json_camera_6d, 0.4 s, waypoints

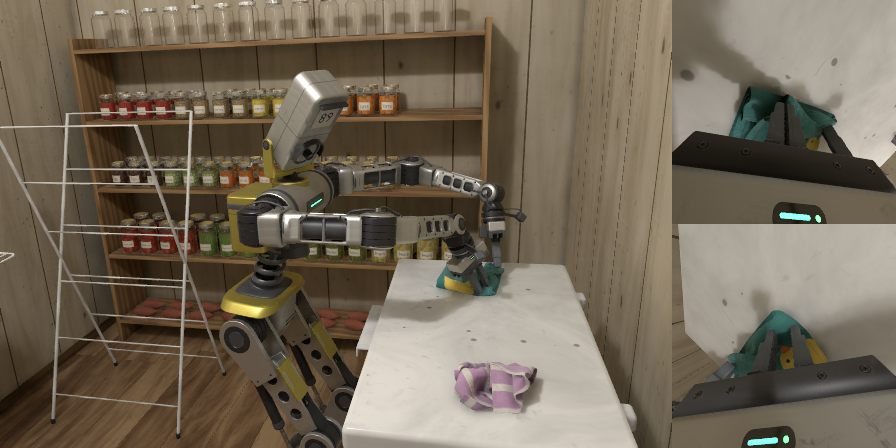R 405 172 1603, 48 80 35, -72 59 -35, 20. L 477 115 1709, 6 100 -7, -14 -6 -99, 3. Base. Camera 1535, -4 -95 -30
{"right": {"position": [0.405, 0.172, 1.603], "rotation": [0.494, 0.086, -0.865, -0.724, 0.592, -0.354], "gripper": 0.020}, "left": {"position": [0.477, 0.115, 1.709], "rotation": [0.989, -0.070, -0.133, -0.137, -0.060, -0.989], "gripper": 0.003}, "base": [0.000, 0.000, 0.000]}

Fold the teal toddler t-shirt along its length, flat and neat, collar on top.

{"right": {"position": [0.402, 0.179, 1.587], "rotation": [0.493, 0.084, -0.866, -0.725, 0.589, -0.356], "gripper": 0.020}, "left": {"position": [0.472, 0.120, 1.694], "rotation": [0.988, -0.077, -0.135, -0.140, -0.057, -0.989], "gripper": 0.005}, "base": [0.000, 0.000, 0.000]}
